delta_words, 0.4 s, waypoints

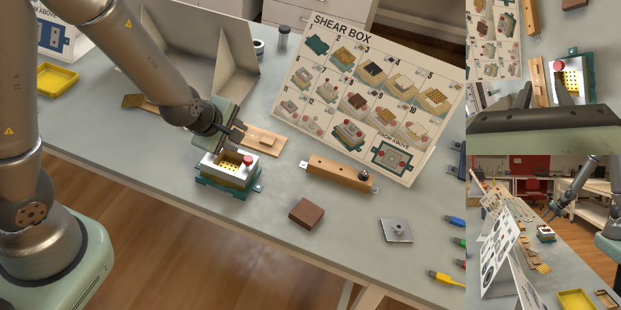R 40 661 682, 50 75 43, -39 64 -67, 41. Base. Camera 802, 3 73 69, 100 -5 0

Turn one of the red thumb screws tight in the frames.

R left 4 down 1 away 1 tipnear 20 ccw 10 tipright 2
